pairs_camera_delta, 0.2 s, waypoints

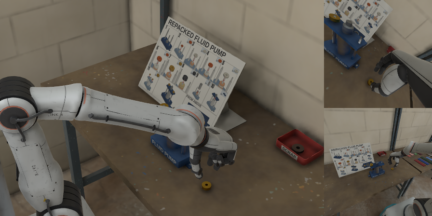R 135 180 1457, -1 79 61, 71 -42 56, 42, tips 22 35 176, 34 98 178, 9 99 178, -14 57 94, -31 55 85. Base. Camera 1104, 0 -80 -60

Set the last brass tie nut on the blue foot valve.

position x=+4 y=+23 z=+10 rotation rx=-0.2 ry=-0.1 rz=-0.8 thumb thumb_x=+0 thumb_y=+0 thumb_z=+0 index index_x=+0 index_y=-1 index_z=+1 ring ring_x=+0 ring_y=+0 ring_z=+0 little little_x=+0 little_y=+1 little_z=+0 | base forward=+0 left=+0 turn_left=+0.0
